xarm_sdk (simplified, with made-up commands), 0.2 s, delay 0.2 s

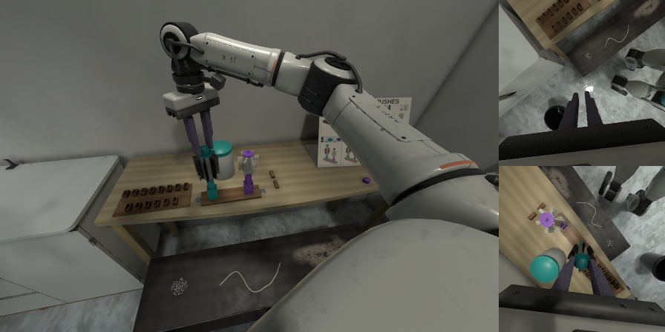R 568 -186 235, 0 0 -100, -28 96 0, 36. L 441 268 268, 6 -8 -100, -81 -59 0, 15. Base. Head -35 40. Camera 139 -50 524, 62 -44 -64, -58 -81 0
right.set_servo_cartesian([567.9, -185.8, 235.4, -179.9, 0.3, -163.9])
right.set_gripper_position(237)
left.set_servo_cartesian([441.1, 268.3, 267.7, -179.8, -5.7, -54.1])
left.set_gripper_position(103)
base.move(0.0, 0.0, 0.0)
head.move(-35.4, 40.1)

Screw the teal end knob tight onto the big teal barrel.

right.set_servo_cartesian([567.6, -186.0, 235.9, -180.1, 0.2, -163.4])
right.set_gripper_position(130)
left.set_servo_cartesian([441.2, 268.4, 267.5, -179.8, -5.7, -54.1])
